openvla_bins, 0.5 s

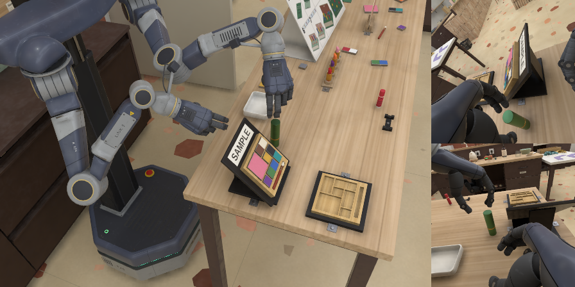R 2 -74 1178, 52 11 85, 74 43 -51, 42, tips 15 18 124, 24 76 126, 7 75 125, -10 40 66, -21 39 60. L 157 -103 1139, 8 69 72, -8 -72 69, 40, tips 15 -19 124, 24 -74 125, 6 -74 125, -10 -40 66, -21 -39 60. Base. Camera 896, -8 -69 -72

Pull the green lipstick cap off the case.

162 135 147 144 139 125 113 128 128 128 128 128 128 128 128 128 128 128 128 128 128 128 141 139 123 131 142 144 104 128 128 128 128 128 128 128 128 128 128 128 128 128 128 128 128 128 128
